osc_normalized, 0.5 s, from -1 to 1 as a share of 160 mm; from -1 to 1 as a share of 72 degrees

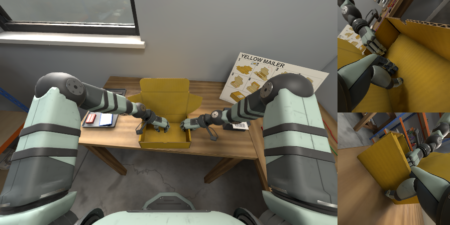R 479 -97 18, 21 18 -96, 2 98 19, 13, tips 10 23 105, 17 46 103, 4 49 104, -11 49 101. L 477 36 15, 3 -1 -100, -4 100 -1, 22, tips 12 -22 104, 17 -56 106, 3 -56 105, -10 -57 102. Base. Head 0 52. Camera 118 -2 625, 63 0 -78, 0 -100 0

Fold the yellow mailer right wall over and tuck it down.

[0.036, 0.003, 0.134, -0.003, -0.007, -0.006, 1.00, 0.000, 0.000, 0.000, 0.000, 0.000, 0.000, 0.000, 0.000, 0.000, 0.000, 0.000, 0.000, 0.034, -0.015, 0.062, -0.001, -0.002, 0.000, 0.40, 0.001, -0.006, 0.001, 0.002, 0.015, -0.004, 0.000, 0.000, 0.000, 0.000, 0.000, 0.000, 0.000, 0.001, 0.001, 0.000, 0.000]
